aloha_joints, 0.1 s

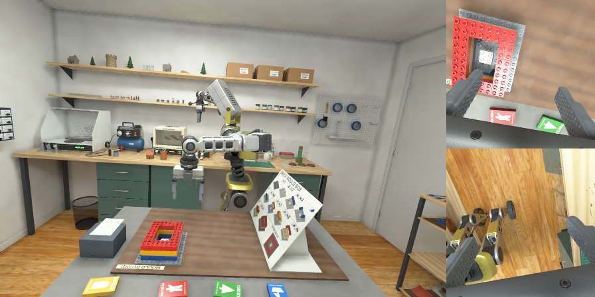R joints 9 126 20 104 -46 105 -156, 297 -358 1283, 0 0 -100, 0 -100 0, 110. L joints 71 115 -75 103 -80 86 -99, 227 568 1038, 1 -4 -100, -100 -5 0, 90. Torso joints 468. Base. Camera 118 1319 1379, -2 -98 -18, -100 1 7
[1.242, 2.012, -1.306, 1.797, -1.404, 1.509, -1.726, 0.82, 0.155, 2.207, 0.348, 1.824, -0.803, 1.830, -2.719, 1.00, 0.468, 0.000, 0.000, 0.000]

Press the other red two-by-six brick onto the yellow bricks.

[1.252, 2.031, -1.272, 1.852, -1.424, 1.544, -1.684, 0.82, 0.154, 2.208, 0.348, 1.823, -0.802, 1.829, -2.718, 1.00, 0.468, 0.000, 0.000, 0.000]
